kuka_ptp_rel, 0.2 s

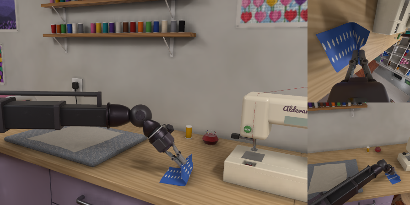R joints 59 146 125 -17 -47 -63, 473 -777 910, 17 -69 -70, 12 -70 71, 2. Torso joints 548. Camera -288 -1107 1264, 85 49 -20, 50 -87 2

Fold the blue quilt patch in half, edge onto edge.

PTP_REL {A1 0.00, A2 0.0, A3 0.0, A4 -0.03, A5 0.05, A6 0.02}
GRIP(0.0)
SET_torso({t1 -9.3})
